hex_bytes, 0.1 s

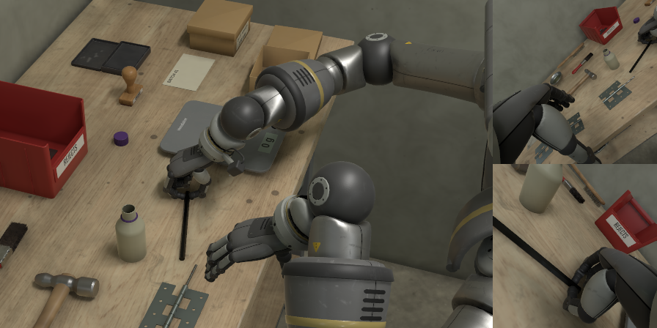R -82 1009 1081, 1 100 0, -100 1 2, 0, tips 15 30 91, 16 47 92, 5 37 57, -8 34 52, -18 33 47. L 30 779 698, 0 100 0, 95 0 -30, 81, tips 13 10 103, 18 -89 104, 3 -90 105, -11 -90 102, -24 -88 86. Camera 1007, 2 65 76, 100 -3 0

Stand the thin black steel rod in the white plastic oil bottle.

808802785800800800FFF8008008007FF7EC8008008007F28007FF7F4800800800800800800800800800000800800800800800800800800800800800800800800800
